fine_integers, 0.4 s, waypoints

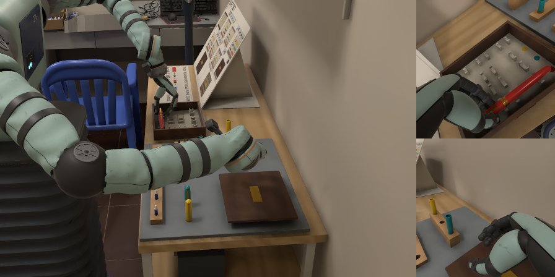R 552 -169 87, -27 58 -77, 91 42 0, 30, tips 12 18 105, 20 60 105, 6 60 106. L 371 241 26, -37 -22 -90, -92 -4 39, 8, tips 13 -27 105, 20 -49 106, 5 -48 105. Base. Camera 391 -1082 661, 8 87 -48, 100 -9 0
55169,-16893,8724,-13473,-21145,-4911,2970,1240,1801,10450,1970,6033,10530,582,6029,10553,37052,24143,2628,19985,-18296,-1779,837,1327,-2745,10458,1991,-4854,10551,473,-4829,10505,0,0,0

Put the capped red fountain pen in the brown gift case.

54784,-16026,9134,-13191,-21679,-4805,3299,1240,1502,10450,1970,6333,10530,582,6329,10553,37068,24189,2505,19980,-18298,-1698,0,1428,-3547,10258,1892,-4456,10452,473,-4528,10405,-2,0,0
